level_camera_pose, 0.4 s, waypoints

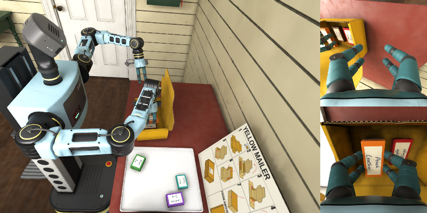R 0 731 658, 0 100 0, -14 0 99, 39, tips 18 -28 130, 19 27 131, -19 28 131, -19 -27 131. L -59 673 925, 19 91 -38, -8 40 91, 46, tips 18 31 131, 19 -31 131, -19 -31 131, -19 31 131. Base. Camera 1594, 5 69 72, 100 -8 0
R500683414500600500486500599039t500500500i500500500m500500500r500500500 L485668481519591462492540591046t500500500i500500500m500500500r500500500 B500500500

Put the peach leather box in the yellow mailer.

R500693414500600500486500599033t500499500i500501500m500501500r500499500 Lt500499500
